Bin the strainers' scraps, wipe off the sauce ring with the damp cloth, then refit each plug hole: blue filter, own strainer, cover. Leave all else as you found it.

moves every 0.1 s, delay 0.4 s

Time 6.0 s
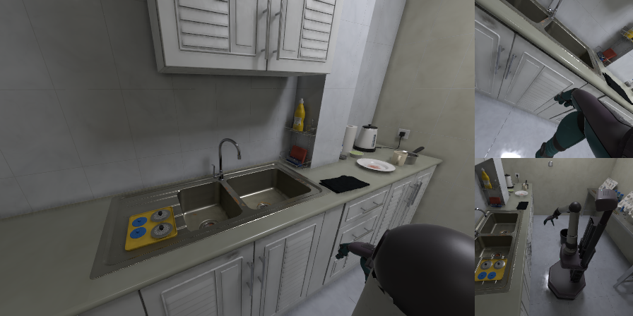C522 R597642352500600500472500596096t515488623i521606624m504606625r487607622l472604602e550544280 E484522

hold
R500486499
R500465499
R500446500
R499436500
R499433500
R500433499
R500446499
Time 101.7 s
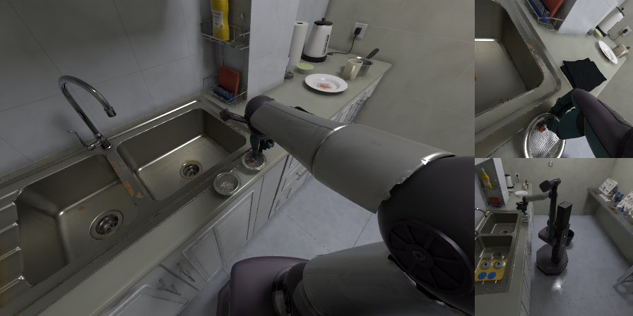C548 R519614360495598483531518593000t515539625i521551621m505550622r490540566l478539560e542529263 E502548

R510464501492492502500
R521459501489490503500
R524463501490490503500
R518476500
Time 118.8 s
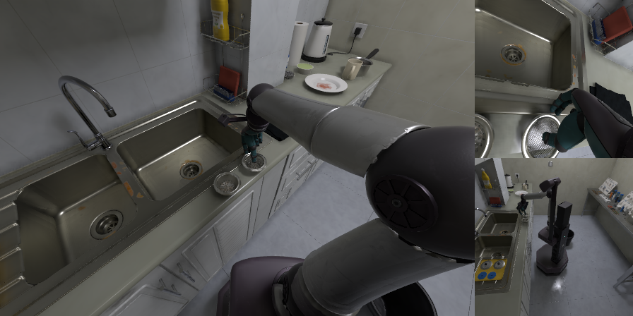C548 R511613355514594468475534591055t515508625i522576625m505580625r490540566l479539560e541528267 E502548

Ri502525496m501506500
Ri500506499m501504501
Ri499489502
R501503498i499485502m501506502
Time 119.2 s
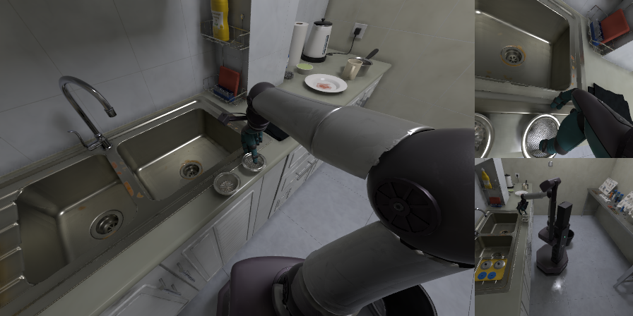C548 R511612356513594469475533591071t515503624i523586626m506591625r490540566l478539560e541528267 E502548

R501497498
R501490498
R504478503500501500500m500506502
R509469510502503500500m499502501
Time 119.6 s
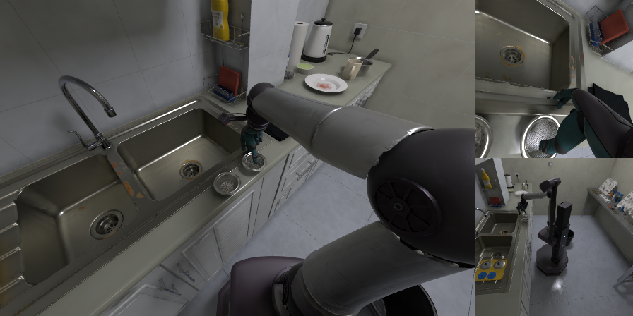C548 R514613359514594470475533591078t515503624i525601624m507590624r490540566l478539560e544529271 E502548

R520469523506508501500m499497500
R530477536509513502500m499495499
R539488546510516502500
R543496552510518501500
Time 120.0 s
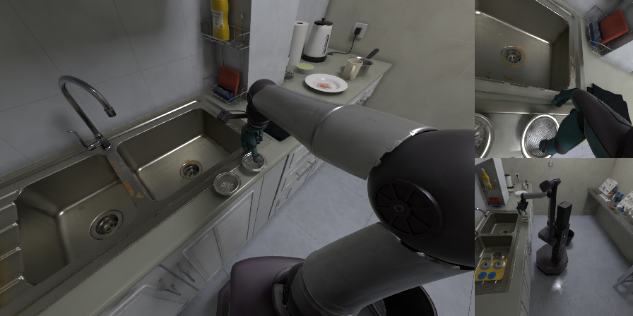C548 R514609360514594469475533591076t515503624i524591625m507596626r490540566l479539560e544529269 E502548

R545501554511519501500m500499500e511506530
R545502555512518501500
R545503555512515501500
R544503555512513501500
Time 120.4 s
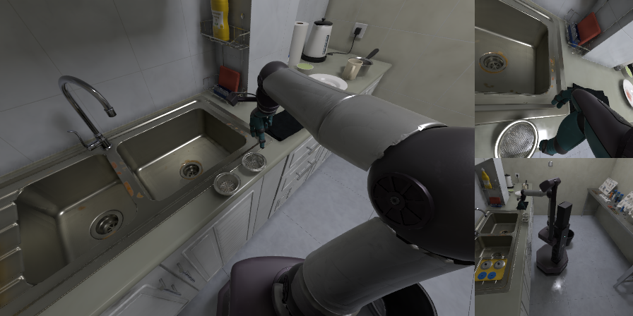C548 R524602372508597476488525596074t515503624i524591625m506591625r490540566l478539560e545530274 E502548

R543504553512513501500
R540503548512513501500
R529502535509510501500
R518501521
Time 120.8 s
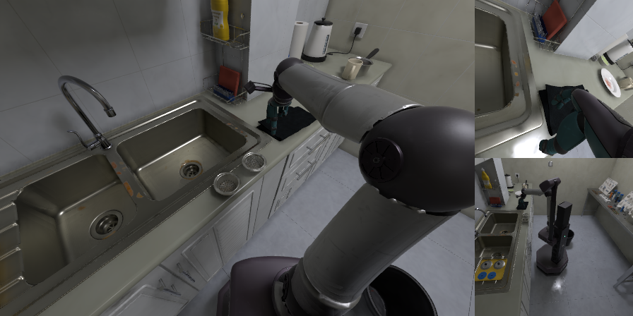C548 R536603389503599486506514599073t515503625i524591625m506591625r490540566l478539560e548532282 E502548

R508500509
hold
hold
hold
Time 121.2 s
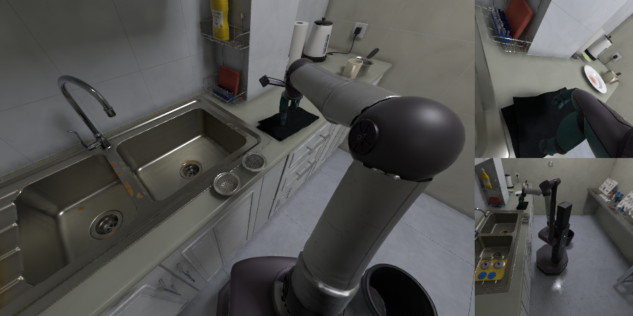C548 R550604407500600498520502598073t515503625i524591625m506591625r490540566l478539560e551536293 E502548

hold
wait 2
R500499499
hold
hold
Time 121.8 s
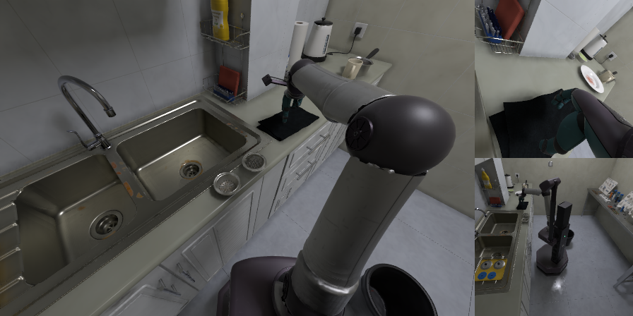C548 R551604408501600499521500598073t515503625i524591625m506591625r490540566l478539560e551536294 E502548

R508508513
R515518525500501500500
R517525527
R513525520
R508520509
R504515503
hold
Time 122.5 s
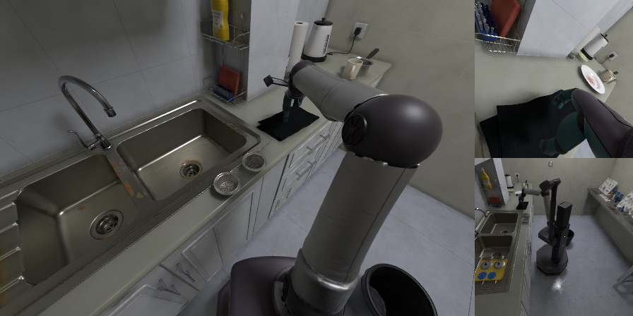C548 R554609415501600499522501598073t515503625i524591625m506591625r490540566l478539560e553539300 E502548

R500504500
hold
hold
hold
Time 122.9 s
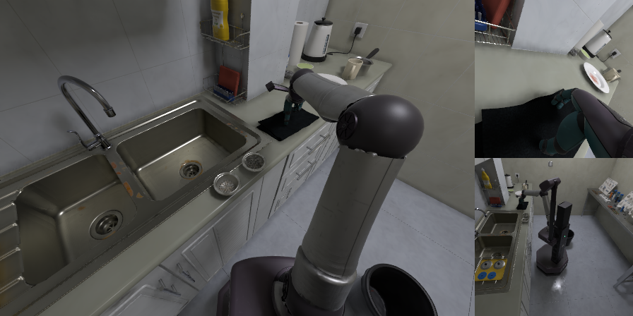C548 R556615417501600499522501598073t515503625i524591625m506591625r490540566l478539560e554541303 E502548

Rt502514500i497485501m498485500
Rt504530500i498489502m497489502
Rt504532500i499481499m498482497
Rt503529498i500481497m500482495
Rt502521497i500481497m500482495
Ri499484496m501486496
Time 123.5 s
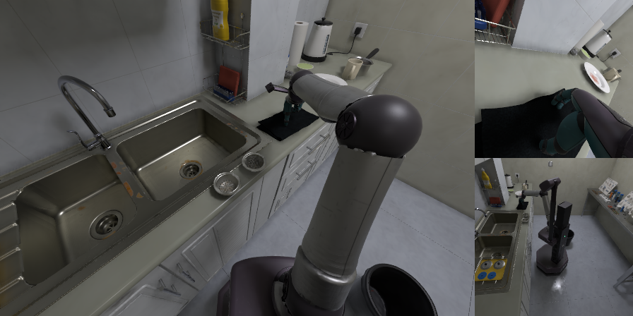C548 R556615417501600499522500598060t515509625i522584626m505584626r490540566l478539560e553541304 E502548

Rt501507498i499485496m501487496
Ri499485495m501487495
Ri499485495m500487495
Ri498485494m500487494
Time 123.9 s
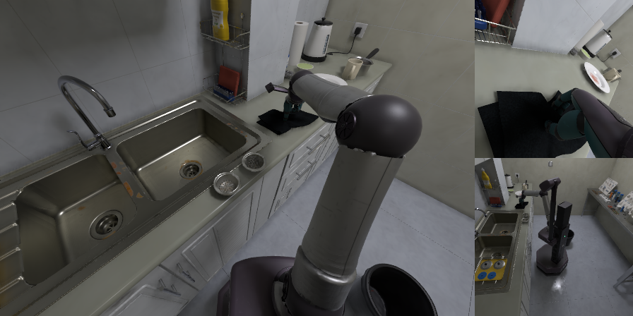C548 R556615417501600499522501598009t519540624i522564624m504564622r490540566l478539560e553541304 E502548

Ri498485494m501488494
Ri498485494
Ri499485493
hold
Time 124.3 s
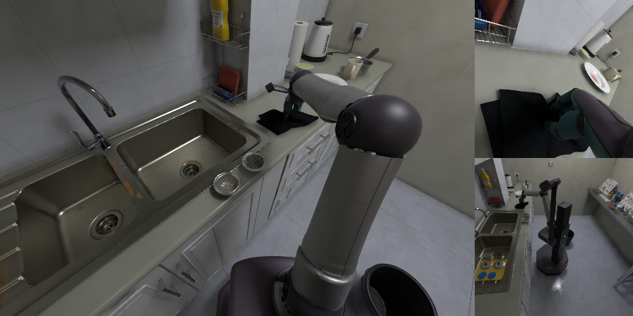C548 R556615417501600499522501598005t519536625i522558623m504554620r490540566l478539560e554541304 E502548

hold
R501489499
R500477498
R497461495
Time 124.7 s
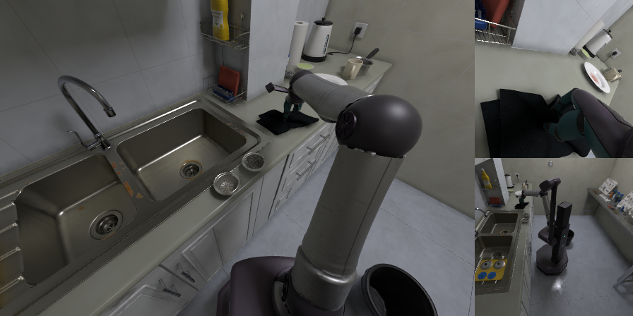C548 R556615417501600499522501598004t520533626i521553622m507550618r490540566l478539560e554541304 E502548

R493450490
R486443484
R478442478500498500500
R465450475499493500500
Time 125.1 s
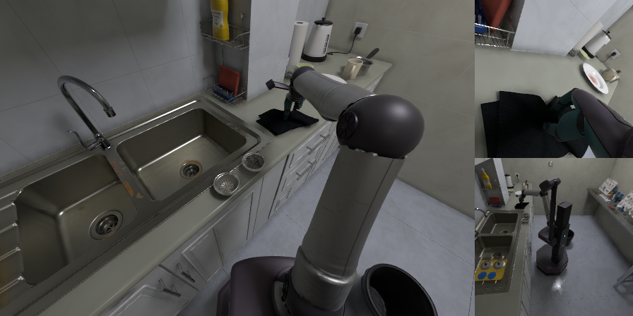C548 R556611417501600499522501598004t520532626i521553622m507550618r490540566l478539560e553541303 E502548

R453461474498487500500
R444473475497484500500
R438483476497482500500
R434490477497481500500
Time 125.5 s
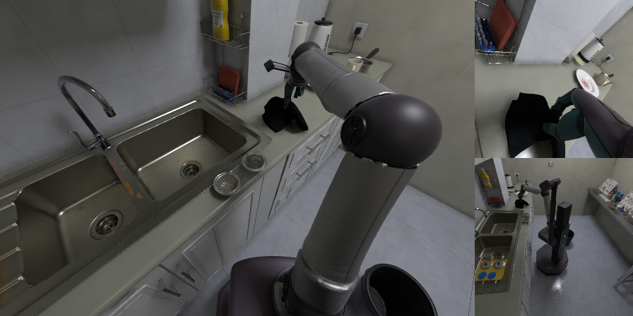C548 R551593412501600499521500598004t520532626i521553622m507549618r490540566l478539560e551537297 E502548

R433495477497481500500
R432497477497481500500e496499499
R432499478497480500500e496501502
R433499478497480501500
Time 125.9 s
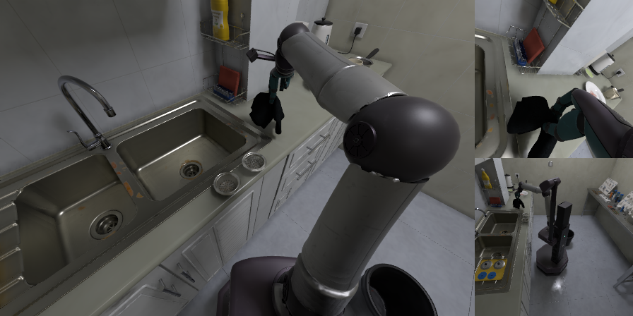C548 R532584404501600497503503600004t521532626i521553622m507549618r490540566l478539560e548534291 E502548

R437499479497481501500
R454498484498486501500
hold
hold
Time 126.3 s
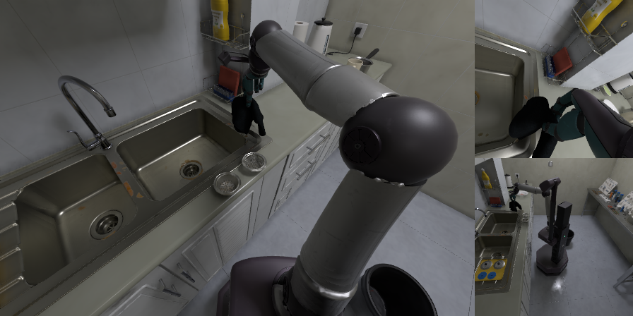C548 R507584395503600493478507597004t522532626i521552621m507548617r490540566l478539560e546534290 E502548

hold
hold
hold
hold
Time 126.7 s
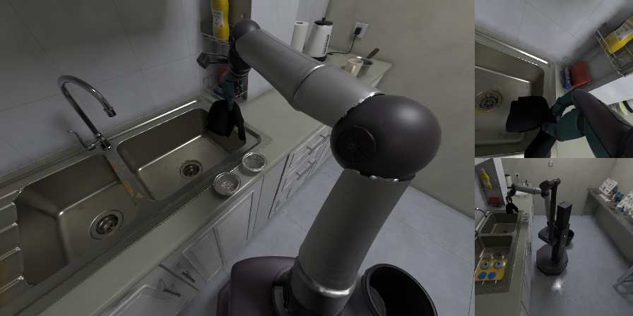C548 R496583392504600492467509594003t522532626i521552621m507548617r490540566l479539560e544534291 E502548

hold
R478502492500498500500
R455505485500495500500
R437510479500488500500
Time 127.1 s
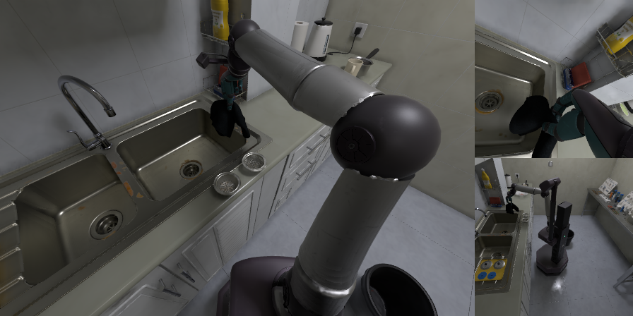C548 R495583392503600492466509594003t522532626i521552621m507548617r490540566l478539560e544534291 E502548

R434515478500483500500
R438525479500482500500
R443535481500484500500
R453548484500488500500
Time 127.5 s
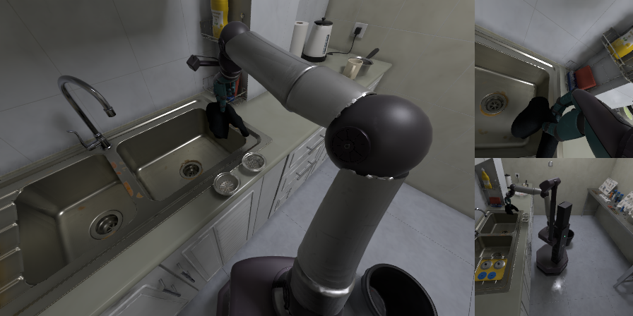C548 R486585389503600492463509593003t522532626i521552621m507548617r490540566l478539560e543535292 E502548

R463558488500491501500
R475565492500493501500
R485569495
R492571497501497501500
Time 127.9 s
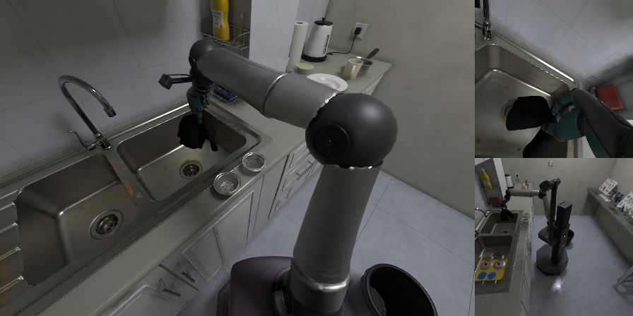C548 R464596382506600492445510583003t523532626i521552621m507548617r490540566l478539560e537537298 E502548

R496572497e493513522
R498573498
R499572499
R499570499500499500500
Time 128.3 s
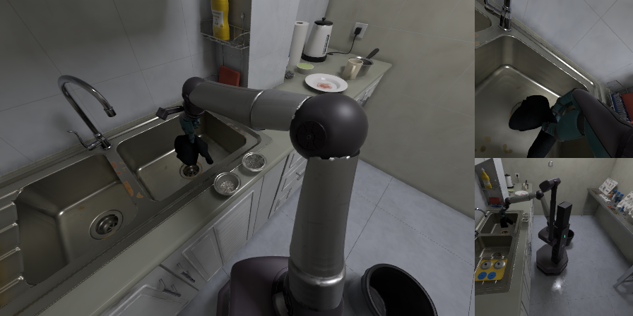C548 R458615380506600492440510580003t523532626i521552621m507547617r490540566l478539560e535540302 E502548

R499565499500498500500
R500555499
R501544499
R501527499501499500500
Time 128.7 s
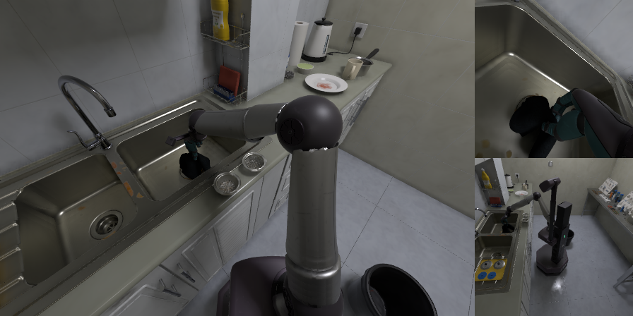C548 R456640380506600493439509579003t523532626i521552621m507547617r490540566l478539560e531544309 E502548

R501514499
hold
Ri499490495
hold
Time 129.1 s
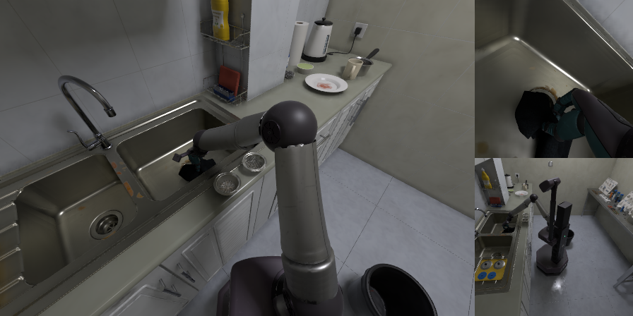C548 R456659380506600492438510578003t523532626i521552621m507547617r490540566l478539560e525551317 E502548

hold
R502501499
R502502508
R502504523
R497505536
R489504541
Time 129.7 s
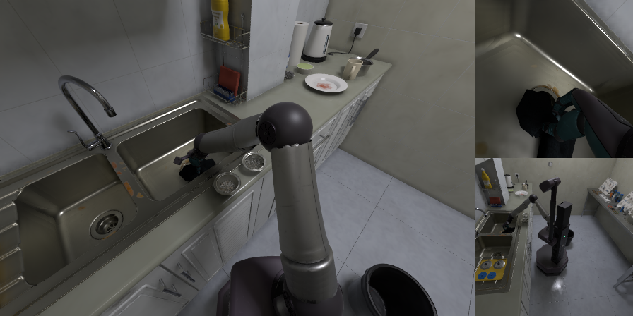C548 R456660380506600493437509577003t523531626i521551621m507547616r490540566l478539560e525552317 E502548

R478502538
R468502531
R460502519
R454502506
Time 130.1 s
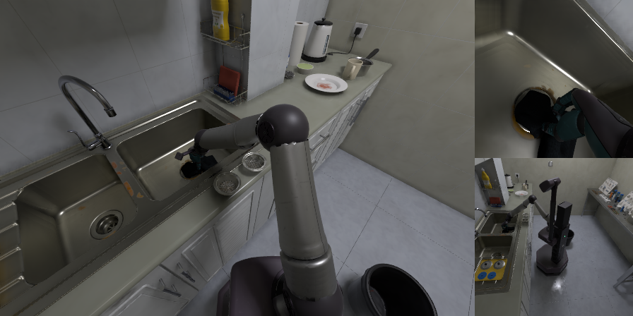C548 R454661389506600493437509577003t523531626i521551621m506546616r490540566l478539560e525557323 E502548

R454502492
R457503479
R466503467
R476503457
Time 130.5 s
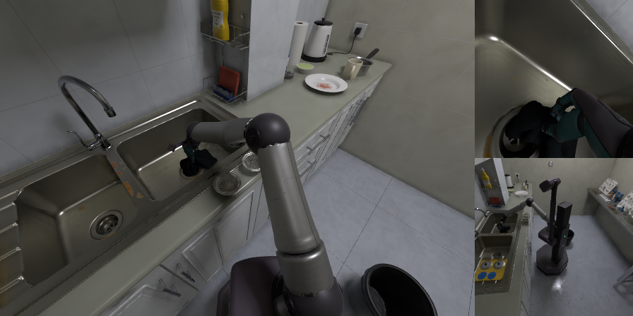C548 R442660397506600493438510577003t523530626i521550620m506545615r490540566l478539560e517566328 E502548

R489503452e491479477
R503503449
R518503452
R530502458
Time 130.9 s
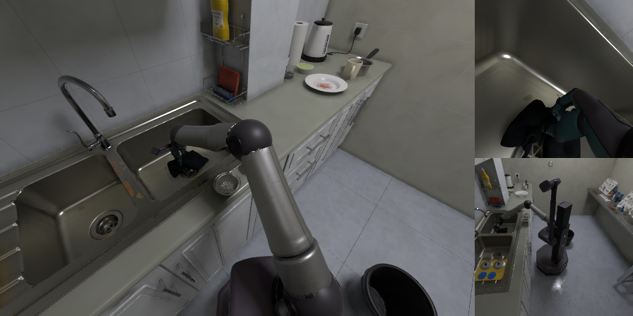C548 R430660389506600493438509578003t523530626i521550620m506545615r490540566l478539560e508566323 E502548

R541503470
R548503482
R551503496
R550502510
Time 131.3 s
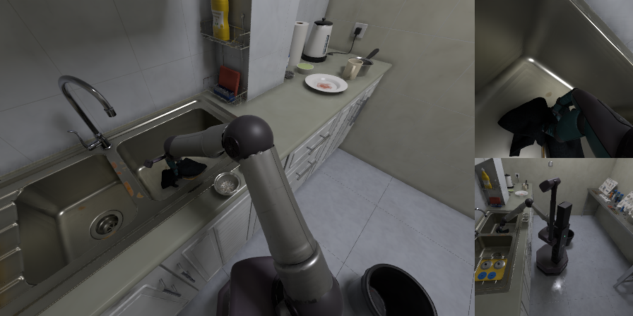C548 R433660374506600494437508578003t523530626i521550620m506546615r490540566l479539560e509556315 E502548

R544502523
R536502535
R523502543
R510502548
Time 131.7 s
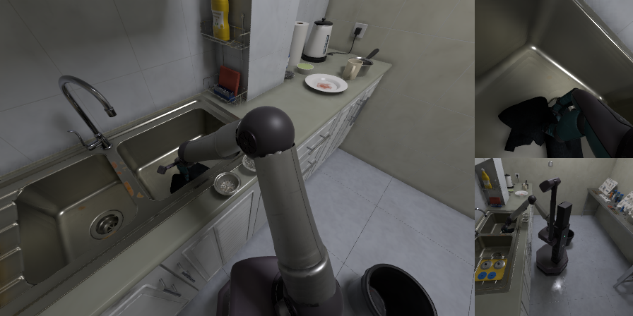C548 R446660371505600494437508578003t523530626i521550620m506546615r490540566l478539560e515551312 E502548

R495502548
R481501544
R469501536
R459502526
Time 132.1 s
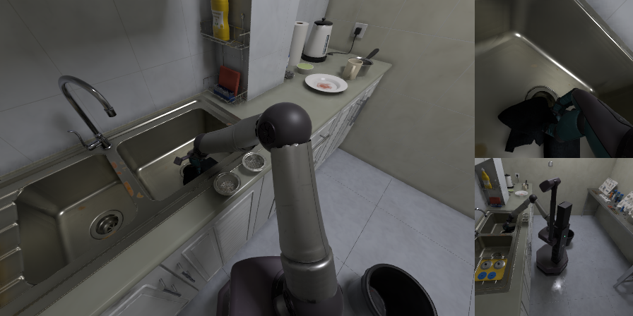C548 R456661384506600493437509578003t523530626i521550620m506546615r490540566l478539560e525554320 E502548

R453502512
R450502498
R452502482e468512495
R457503468
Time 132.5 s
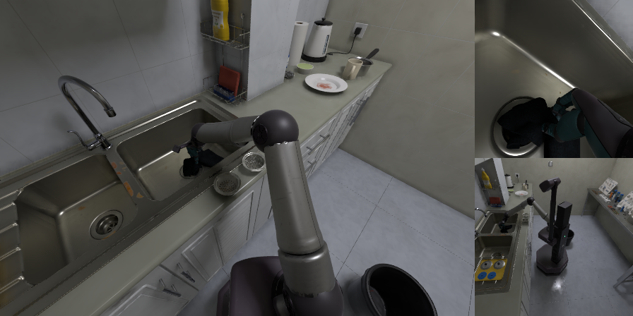C548 R449660396506600493438509578003t523530626i521550620m506545615r490540566l478539560e523562327 E502548

R468503456
R481503448
R498503444
R514503445
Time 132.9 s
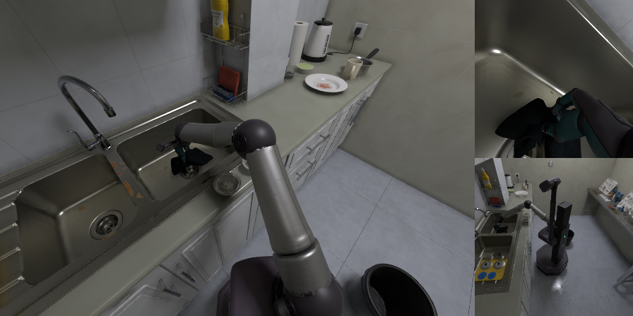C548 R433660396506600493438509578003t523530626i521550620m506545615r490540566l478539560e513569328 E502548

R530502451
R543502460
R552502473
R558503488
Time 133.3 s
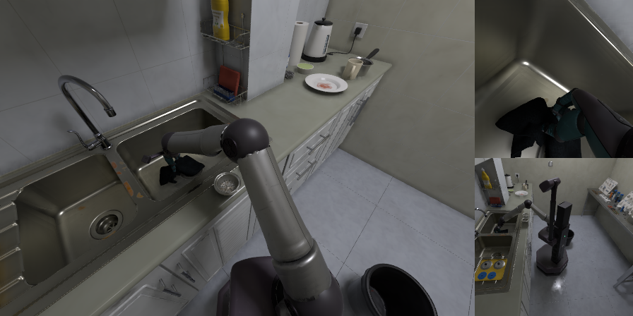C548 R428660380506600494437509578003t523530626i521550620m506546615r490540566l479539560e507563321 E502548

R558503506
R555502522
R546502537
R534502548
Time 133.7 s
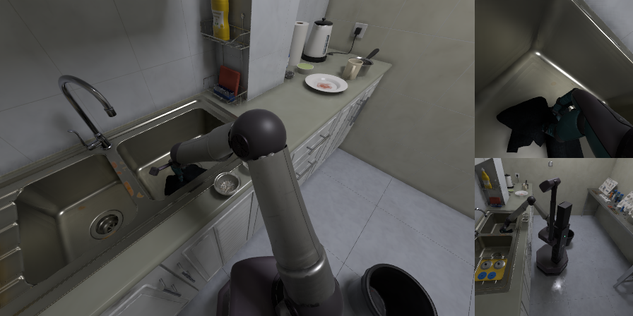C548 R443660368506600494437508578003t523530626i521550620m506546615r490540566l478539560e515550311 E502548

R517502555
R501502558
R484503556e497540537
R468502549
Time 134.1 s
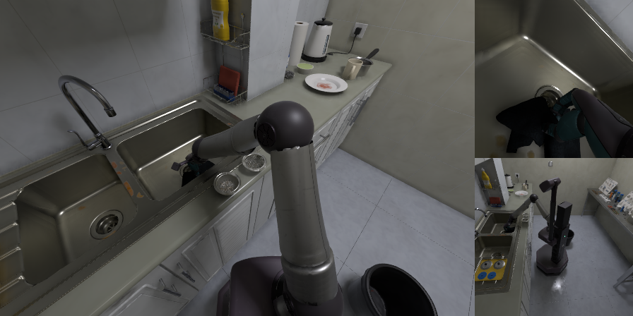C548 R457660376506600493437509578003t523530626i521550620m506546615r490540566l478539560e523549314 E502548

R466492536
R476474520
R488466508
R497472502
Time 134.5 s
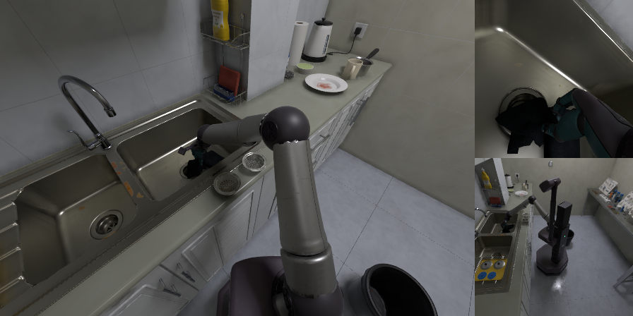C548 R454660397506600493437509577003t523530626i521550620m506545615r490540566l478539560e526562328 E502548

hold
hold
hold
hold
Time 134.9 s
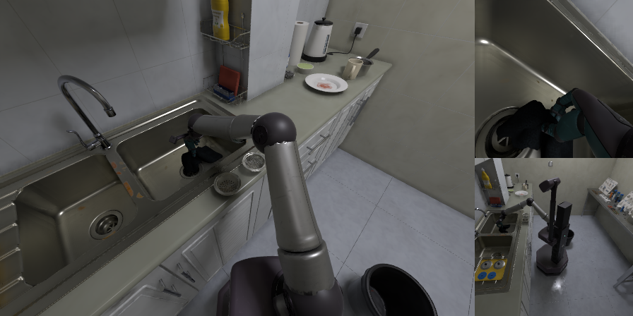C548 R448653401506600493438509578003t523530626i521550620m506546615r490540566l478539560e524565329 E502548

hold
R505477493500502500500
R510455487500505500500
R514436482500510500500
R516432480500515500500
